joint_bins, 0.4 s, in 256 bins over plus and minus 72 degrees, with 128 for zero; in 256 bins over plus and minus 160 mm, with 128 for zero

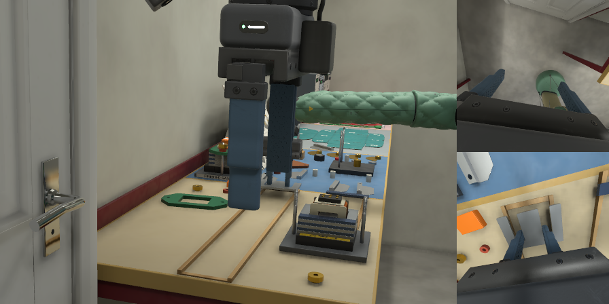R joints 113 68 -113 85 -82 89 105, 792 -639 37, 0 0 -100, -100 0 0, 38. L joints -7 125 23 108 128 -91 28, 606 467 322, 0 0 -100, 0 -100 0, 110. Torso joints 478. Base. Camera 518 893 422, 26 -95 -19, -96 -27 4

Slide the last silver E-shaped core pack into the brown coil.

134 128 133 141 130 136 142 64 128 128 128 128 128 128 128 255 128 128 128 128
